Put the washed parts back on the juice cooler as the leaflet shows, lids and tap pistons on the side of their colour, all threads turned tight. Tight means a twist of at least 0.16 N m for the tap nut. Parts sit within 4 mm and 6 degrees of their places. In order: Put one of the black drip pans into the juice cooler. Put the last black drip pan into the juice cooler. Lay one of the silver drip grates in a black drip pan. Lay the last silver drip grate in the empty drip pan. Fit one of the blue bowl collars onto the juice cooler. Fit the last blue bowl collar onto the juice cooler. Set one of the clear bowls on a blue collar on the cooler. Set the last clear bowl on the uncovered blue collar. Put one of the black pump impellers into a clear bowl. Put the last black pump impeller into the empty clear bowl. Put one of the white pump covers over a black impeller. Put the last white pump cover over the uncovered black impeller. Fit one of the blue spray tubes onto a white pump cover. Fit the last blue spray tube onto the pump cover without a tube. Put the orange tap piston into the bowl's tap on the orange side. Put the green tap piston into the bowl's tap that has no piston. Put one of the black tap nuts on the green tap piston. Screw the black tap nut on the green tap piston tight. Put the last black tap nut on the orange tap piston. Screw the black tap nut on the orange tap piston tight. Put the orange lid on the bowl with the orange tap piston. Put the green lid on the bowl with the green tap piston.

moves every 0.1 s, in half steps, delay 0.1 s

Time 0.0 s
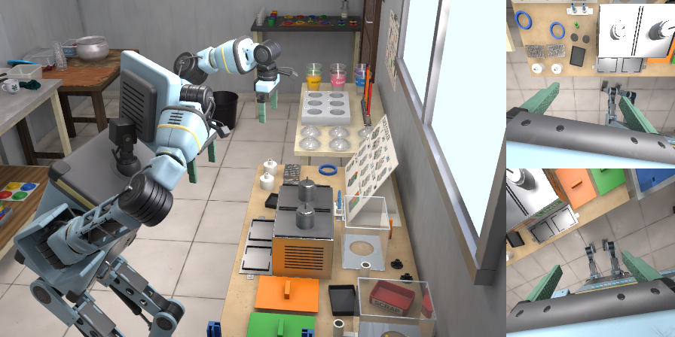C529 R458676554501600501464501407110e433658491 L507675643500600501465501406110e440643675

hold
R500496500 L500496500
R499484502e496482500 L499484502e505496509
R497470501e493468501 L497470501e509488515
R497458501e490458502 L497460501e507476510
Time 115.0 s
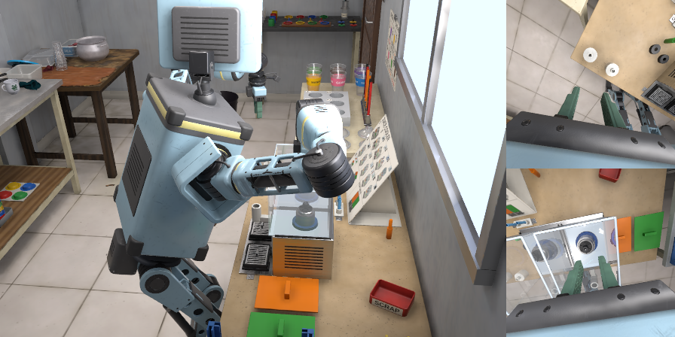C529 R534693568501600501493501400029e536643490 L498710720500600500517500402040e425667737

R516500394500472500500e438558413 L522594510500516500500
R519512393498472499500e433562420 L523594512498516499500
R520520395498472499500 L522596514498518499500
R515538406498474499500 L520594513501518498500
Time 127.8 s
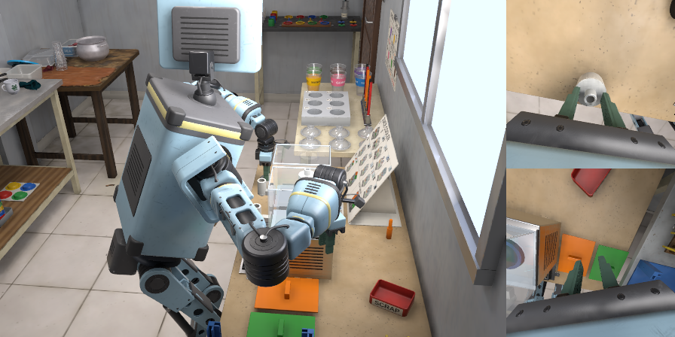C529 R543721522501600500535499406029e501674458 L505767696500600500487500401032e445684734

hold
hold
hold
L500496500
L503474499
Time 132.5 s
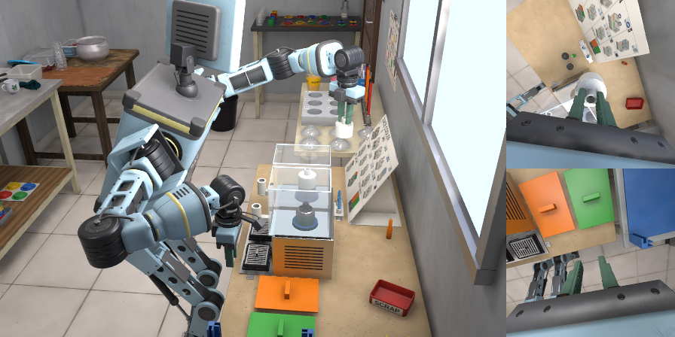C529 R474721511501600499481499402029e405675478 L570678631500600500565500424020e523645688

B487539418
B487539418
B488538419
B488538421
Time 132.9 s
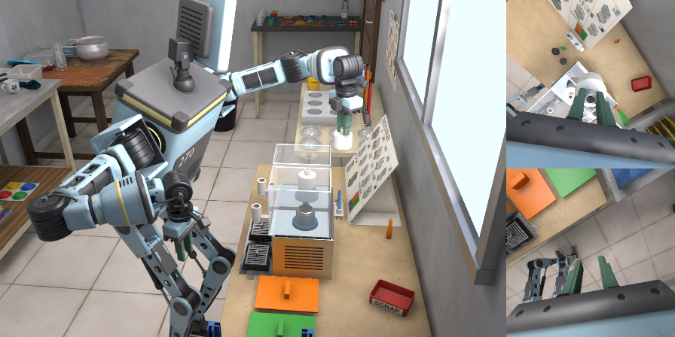C529 R439721521501600499454500411029e359675512 L564678608500600500541500409020e537645675

B488537423
B489535426
B489533430
B490532434
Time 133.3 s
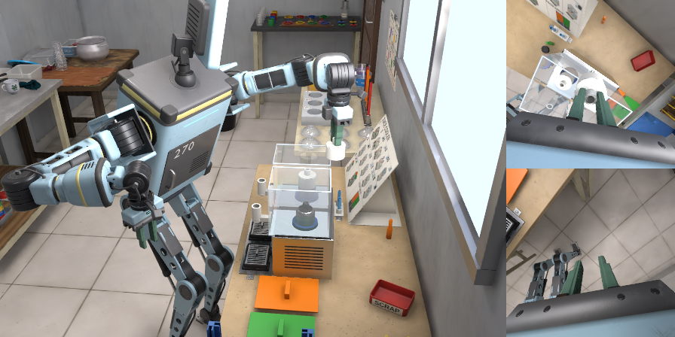C529 R416721534501600499437499423029e339675537 L557678594500600500521500402020e542645666

B490530438
B491527444
B492523450
B493520456
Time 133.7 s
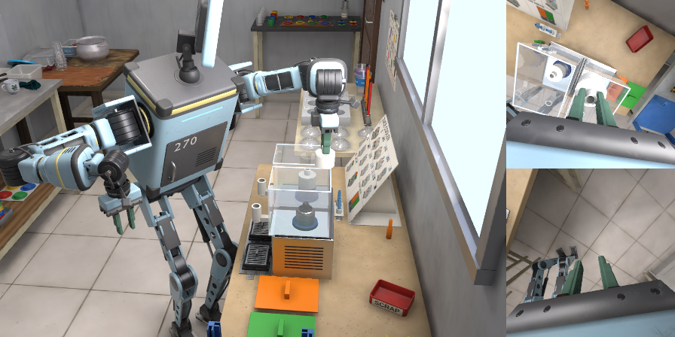C529 R397721550500600499423499436029e322675568 L547678582500600500502500400020e547645655

B493518462
B494515469
B496511476
B497507484
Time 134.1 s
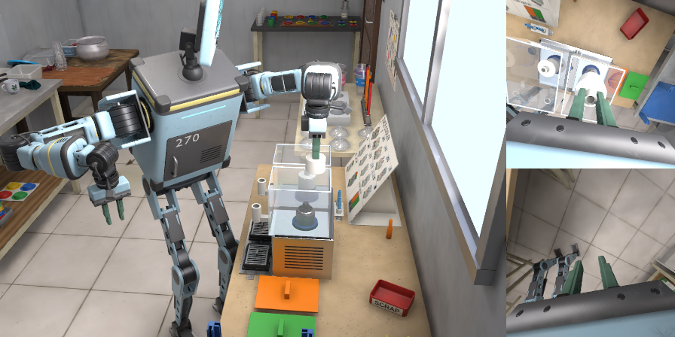C529 R387721561500600499416499446029e315675589 L540678575500600500490500400020e548645648

B499504491
hold
hold
hold
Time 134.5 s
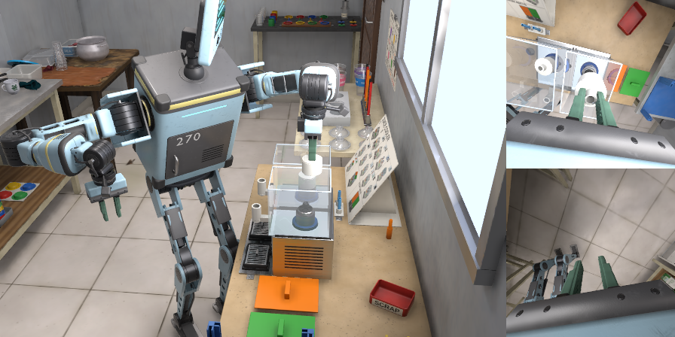C529 R385721565500600499414499449029e314675594 L538678573500600500487500401020e549645646

hold
L502528501
L504558502
L505586502
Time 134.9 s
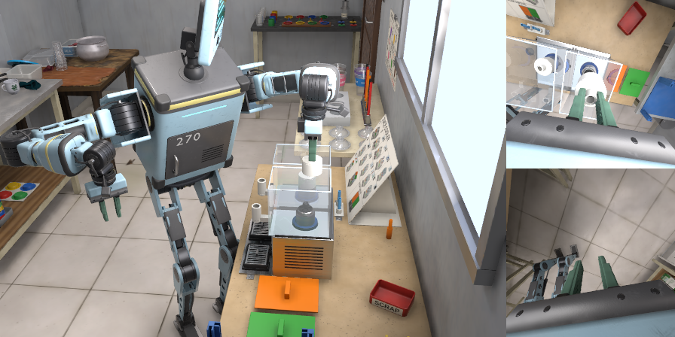C529 R385721564500600499414499449029e314674594 L538680573500600499487499401020e550646647

L505596502
L504588502e518536508
L504566502e511522505
L502534501e506518501
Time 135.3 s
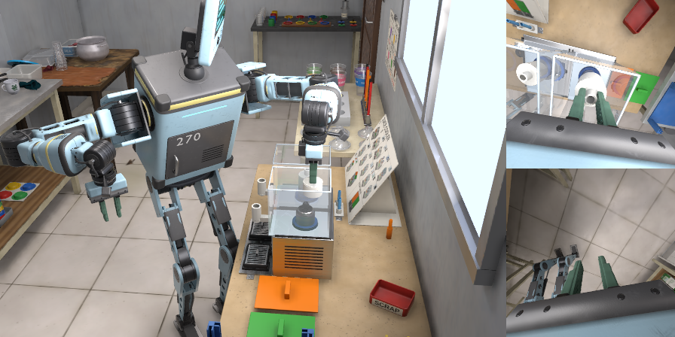C529 R385721564500600499414499449029e314675594 L539700574500600500487500401020e554655648

L500512500e502506501
hold
hold
hold
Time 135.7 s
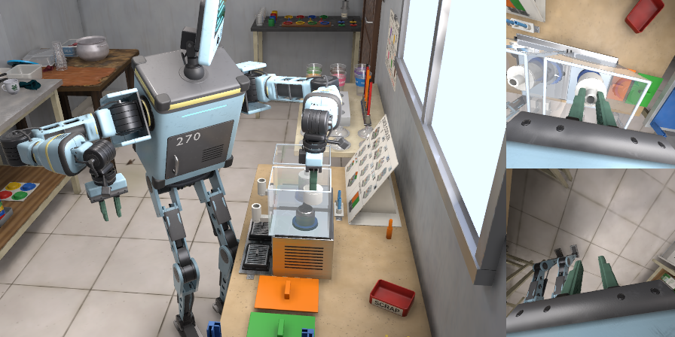C529 R385721564500600498414499449029e314674594 L539704574500600499487499401020e555657649

hold
L502498501
hold
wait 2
L484504502
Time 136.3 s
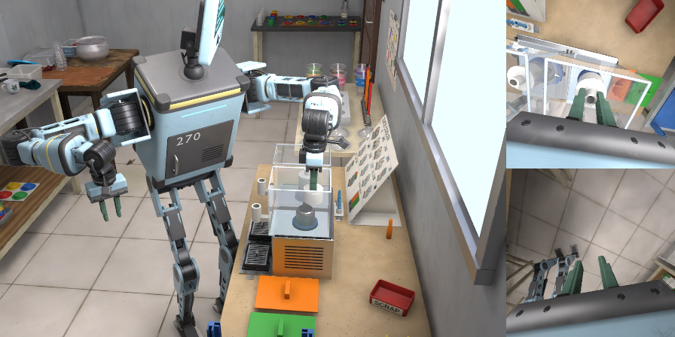C529 R385721565500600499414499449029e314674594 L539704574500600500487500401020e555657649

L471512502
L472518503
L484520502
L493526501
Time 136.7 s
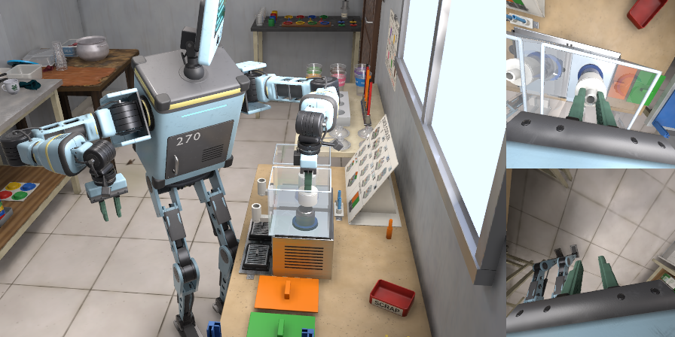C529 R385721564500600499414499449029e314674594 L535706574500600500487500401020e555658648

L498530499
L500528500
L500524500
L500518500
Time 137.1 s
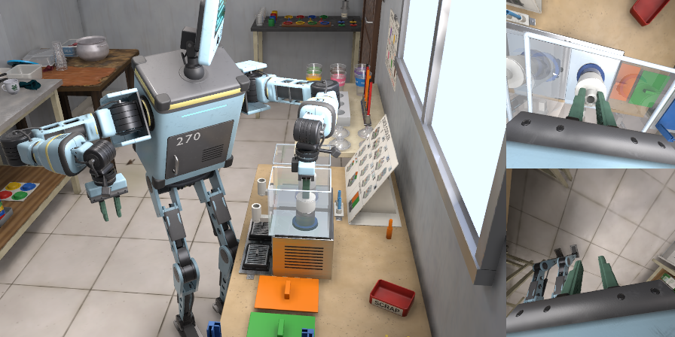C529 R385721564500600499414499449029e314674594 L534712574500600500487500401020e555661648

L500510500
hold
hold
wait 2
L500500500500500500515
